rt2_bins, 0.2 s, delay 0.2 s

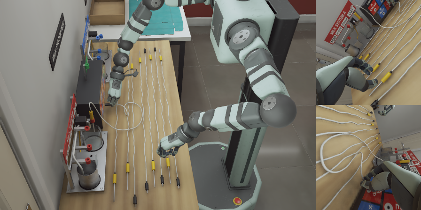R 558 22 40, 34 -1 -94, 1 100 0, 0, tips 13 32 105, 15 45 106, 6 37 56, -9 32 50. L 336 347 74, -1 1 -100, -100 1 1, 21, tips 13 -22 104, 20 -57 105, 5 -56 105, -9 -33 55. Base. Camera 437 1113 1039, -6 -73 -68, -100 7 1

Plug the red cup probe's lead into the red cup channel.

0 133 127 128 128 128 128 255 128 128 128 128 128 128 128 128 128 128 128 128 128 128 128 128 128 128 185 128 128 128 128 128 128 128 128 128 128 128 128 128 128 128
